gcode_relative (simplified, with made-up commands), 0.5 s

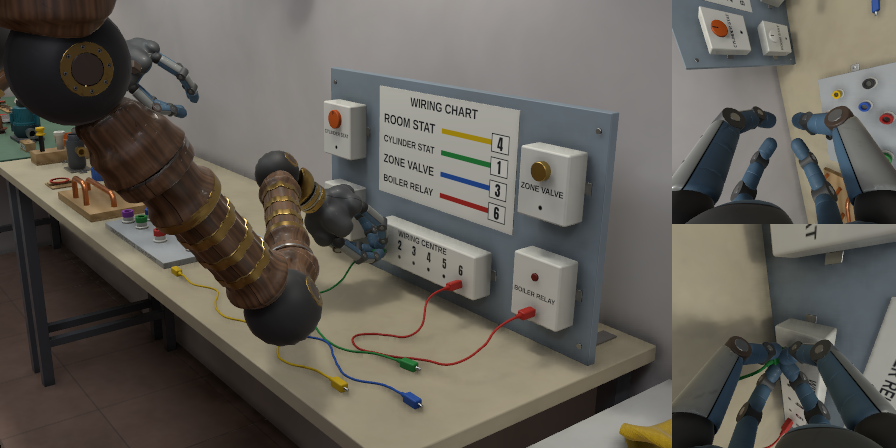R 771 126 90, 76 -7 -64, 39 -75 54, 6, tips 0 -17 177, 6 -3 170, -3 8 171, -18 4 177. L 563 552 349, 72 -23 -65, -65 -53 -54, 38, tips 0 29 179, 29 0 179, 0 -28 179, -29 0 179. Base. Camera -176 -1100 632, 54 78 -30, 82 -57 -1

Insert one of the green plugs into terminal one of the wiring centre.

T1 G91 G1 X6.7 Y-1.1 Z-2.1 A0.0 B0.0 C0.0 S0.0
T1 M100 (thumb) 0.0 -1.2 1.5
T1 M100 (index) 2.7 -0.3 2.8
T1 M100 (middle) 0.7 2.2 2.0
T1 M100 (ring) -2.9 -3.0 2.2
T2 G91 G1 X0.2 Y0.0 Z-0.1 A0.0 B0.0 C0.0 S37.8
M100 (base) -0.3 0.0 0.0
